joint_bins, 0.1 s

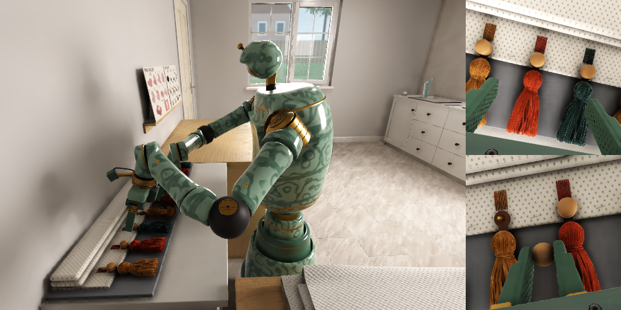R joints 74 0 -79 83 70 -109 -71, 541 71 848, 46 2 -89, 6 -100 1, 23. L joints 62 50 -47 108 93 -114 -100, 551 287 910, 34 0 -94, -1 -100 0, 95. Torso joints 271. Base. Camera 272 896 1350, -4 -93 -37, -100 4 -1

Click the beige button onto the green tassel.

130 122 129 115 126 143 105 0 129 141 133 134 139 127 126 254 128 128 128 128
